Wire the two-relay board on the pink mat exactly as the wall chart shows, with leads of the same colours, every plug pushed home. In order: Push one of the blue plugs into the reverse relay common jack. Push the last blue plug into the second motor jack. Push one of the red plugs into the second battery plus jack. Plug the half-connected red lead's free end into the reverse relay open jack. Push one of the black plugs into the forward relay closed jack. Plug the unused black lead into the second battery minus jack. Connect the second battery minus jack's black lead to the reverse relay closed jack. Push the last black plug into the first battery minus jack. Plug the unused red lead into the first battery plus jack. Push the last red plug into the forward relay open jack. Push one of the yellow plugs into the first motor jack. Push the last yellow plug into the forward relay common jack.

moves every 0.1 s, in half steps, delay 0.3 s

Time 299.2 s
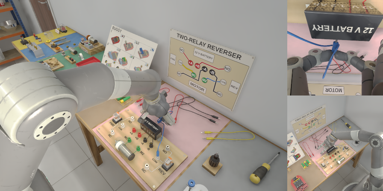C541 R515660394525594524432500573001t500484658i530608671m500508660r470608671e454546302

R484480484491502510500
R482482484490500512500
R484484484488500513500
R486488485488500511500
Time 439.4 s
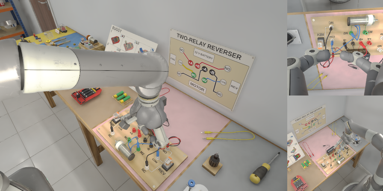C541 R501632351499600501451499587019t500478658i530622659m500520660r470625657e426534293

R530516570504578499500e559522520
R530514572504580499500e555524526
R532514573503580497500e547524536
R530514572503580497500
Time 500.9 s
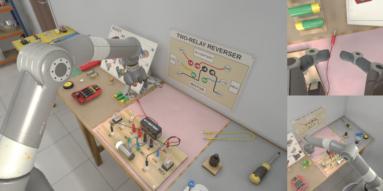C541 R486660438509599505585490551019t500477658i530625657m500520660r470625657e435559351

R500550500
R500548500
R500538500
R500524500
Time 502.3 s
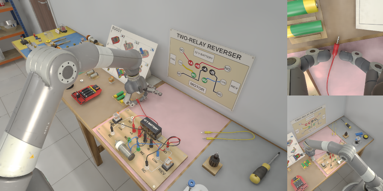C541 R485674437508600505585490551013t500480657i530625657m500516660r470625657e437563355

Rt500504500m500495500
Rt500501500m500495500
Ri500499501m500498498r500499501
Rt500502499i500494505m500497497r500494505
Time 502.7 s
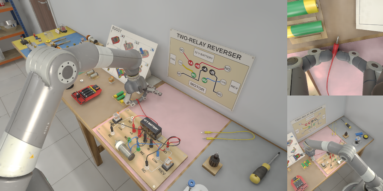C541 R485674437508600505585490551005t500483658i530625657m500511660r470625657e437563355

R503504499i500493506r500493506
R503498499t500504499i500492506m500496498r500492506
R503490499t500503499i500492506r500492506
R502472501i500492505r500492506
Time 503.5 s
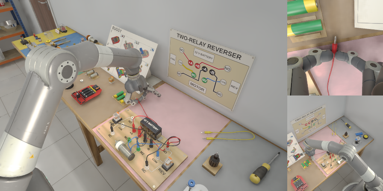C541 R486670437509599505585490551002t500484657i530611667m500509660r470612667e436561353

R538434453491450495500i500493504r500492504
R544460447487434494500i500493504
R548484442486424491500i500493503r500495502
R546498439487420488500
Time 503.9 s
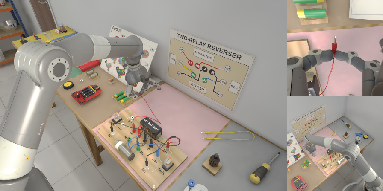C541 R490653432510599504573490568001t500484658i530603672m500509660r470602673e437555346

R549500438490416484500
R549498438493416483500
R547500437495416484500
R547502437497418482500
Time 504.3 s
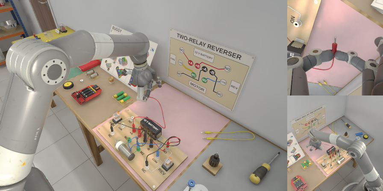C541 R501650419517599503522494597001t500484658i530595676m500509660r470596675e439550336

R546506439501422484500
R538520445502434486500
R530536453503450490500
R511542466502472494500
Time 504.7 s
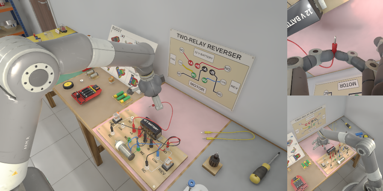C541 R513650404525596515453498588001t500484658i530595676m500509660r470596676e440544322

R497542476501488498500
R490530486
R492518491
R495508496500500500500
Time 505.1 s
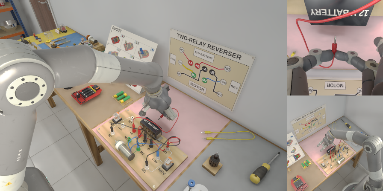C541 R516658396525594523432500574001t500484658i530595676m500509660r470596676e443543316

R498502499
hold
hold
R499496497
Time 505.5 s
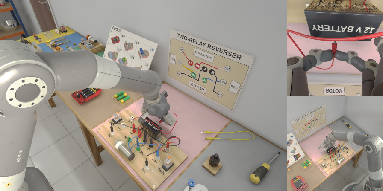C541 R515661395525594523432500573001t500484658i530595676m500509660r470596676e443543316

R497492497
R495484494
R492480493
R490478491497500503500
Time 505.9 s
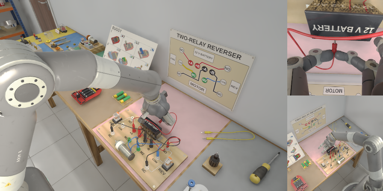C541 R514660394525594523432500573001t500484658i530595676m500509660r470596676e442543315

R488478490494500506500
R487482488491500510500
R484484484490500512500
R483488482490500512500
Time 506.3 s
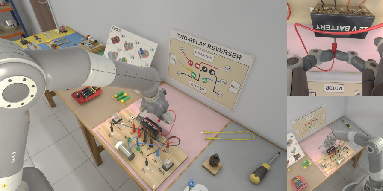C541 R512655392522595521432500573002t500484658i530595676m500510661r470596676e440541313

R485490483490500512500
R488492490491500508500
R492494493494500506500i500500501m500492496r500498501
hold
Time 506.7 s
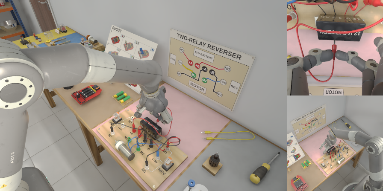C541 R509652389514598514431500573002t500484658i530595676m500509661r470596676e440541313

hold
hold
hold
R502496501t500508496i500502499m500488493r500503499
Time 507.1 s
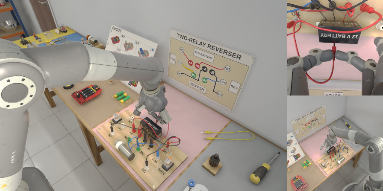C541 R508652388512599512431500573002t500484658i530595676m500509661r470594676e440541313

R503488503t500511494m500483489
R503476505i500501499m500482489r500501499
R501466504501500498500t500512493i500499500r500499500
R489454507501500496500m500481488
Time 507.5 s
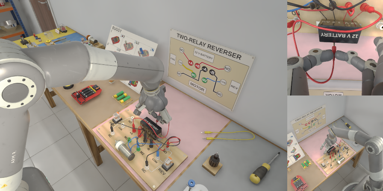C541 R508651388512599512431500573001t500484658i530596676m500509661r470597676e440541313

R476446511504498495500r500499501
R454454519509496492500t500513492m500480487
R435470526514496488500
R418486533518494483500
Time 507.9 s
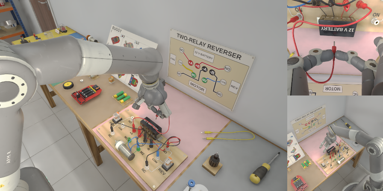C541 R506641390515598513431500572001t500484659i530595676m500509661r470596676e435539311

R411496535519492481500
R416504534518492483500
R426512529517494485500
R450530520514496490500
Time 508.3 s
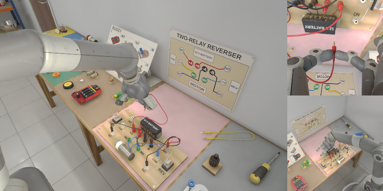C541 R490637397525593526428500569001t500485659i530595676m500509661r470595676e419534305

R471546512508498494500
R490558505
R497558501
R498546499
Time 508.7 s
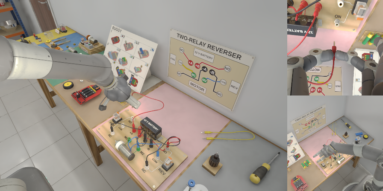C541 R478643402532587536426500567001t500485659i530595676m500509661r470595676e413533303

R498530499
R500514500
hold
hold
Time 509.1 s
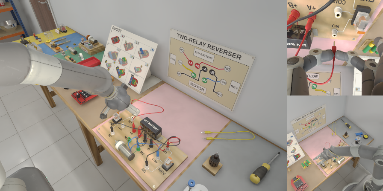C541 R477654403532587536426500567001t500485659i530595676m500509661r470595676e418534307

hold
R501504498
R501510498
R501516498
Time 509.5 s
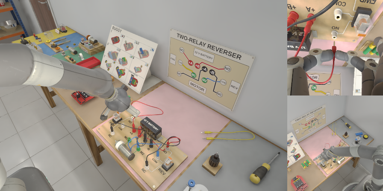C541 R478654402532587536426500567001t500485659i530595676m500509661r470595676e418534308

R500520500
R500520500
R500518500
R498514499
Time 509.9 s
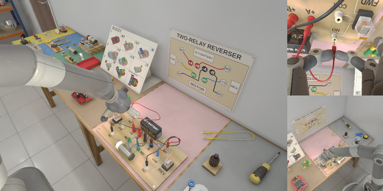C541 R478657402532587536426500567001t500485659i530595676m500509661r470595676e420534309

R499512497502500501500
R501508498
hold
hold
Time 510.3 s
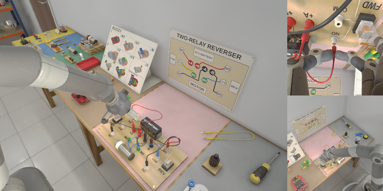C541 R478660402532587537425500567001t500485659i530595676m500509661r470595676e421535310

Rt500511493i500502499m500483489r500503498
Rt500505496i500514493m500492494r500514492
Rt500498499i500525484m500504498r500521487
Rt500496499i500521487m500508499r500521487
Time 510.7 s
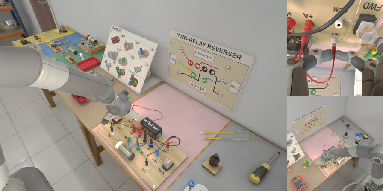C541 R478660402532587537425499567001t500485659i530595676m500509661r470595676e421535310

Rt500495500i500515489m500509500r500514490
Ri500508493m500506501r500510492
Rt500497500
Ri500505496
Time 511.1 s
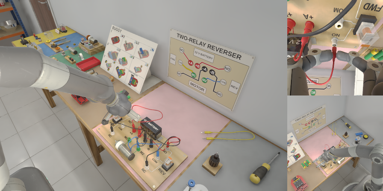C541 R478660402532587537425499567013t500480658i530622660m500517660r470620661e421535311

Rt500499500i500505496
R500498500
Rt500501500
R500498500497500501500
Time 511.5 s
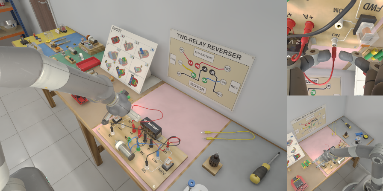C541 R478660402532587537426499567016t500479657i530622659m500518660r470624657e421535311

R502496501492500506500t500501501
R503494503486500512500t500501501
R505492504479500521500
R506490506471500526500t500501500
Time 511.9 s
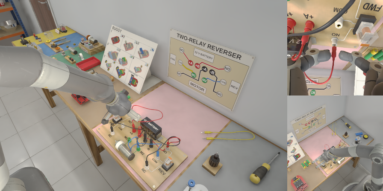C541 R478660402529590533425500567015t500479658i530625657m500518660r470624657e422535311

R506490508468500530500
R506490508468500530500
R505492504471500525500
R505494504480500517500
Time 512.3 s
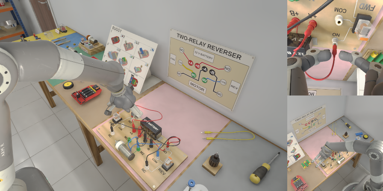C541 R478658403514598516425500567014t500480658i530625657m500518660r470624657e432539316

R503496503489502509500
hold
hold
Rt500504500m500496500
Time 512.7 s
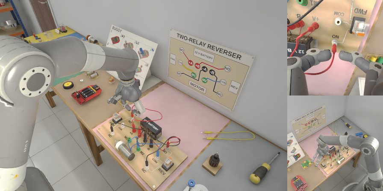C541 R479656403500600500426500567014t500480658i530625657m500518660r470624657e440544323

R501502498t500505500m500495500
Rm500495500
Rt500504500m500495500
Rt500504500m500495500
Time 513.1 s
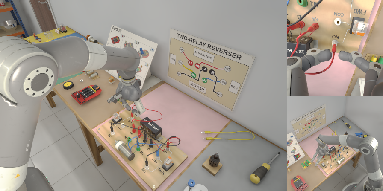C541 R479657403500600500426500567007t500483658i530625657m500514660r470624657e441545323

Rt500504500m500495500
Rt500504499m500495500
R498500499t500505499m500499499
Rt500500499m500498499
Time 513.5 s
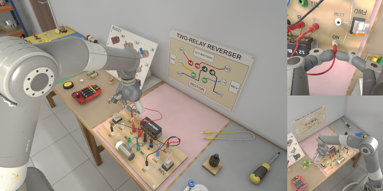C541 R479657403500600500426500567000t500487659i530625657m500510661r470624657e441545323

Rt500503497i500498501m500493496r500498502
R500502500i500497502r500496503
R500504500i500496504r500497503
R501506498i500496503r500498502
